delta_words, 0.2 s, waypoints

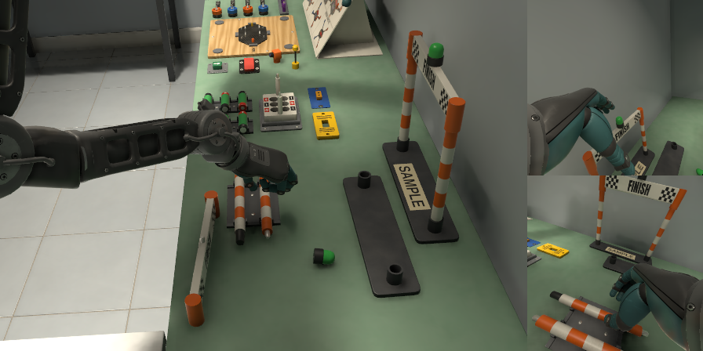R -28 686 865, -5 94 34, 100 3 4, 34, tips 15 22 124, 24 71 126, 7 71 125, -10 40 67. L 181 376 1005, 5 85 -53, -83 33 45, 96, tips 15 12 123, 21 -106 124, 4 -106 125, -13 -107 122. Camera 757, -3 61 79, 100 5 0

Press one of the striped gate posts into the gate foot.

R down 1 open 1t500500500i500500500m500500500r500500500 L right 0
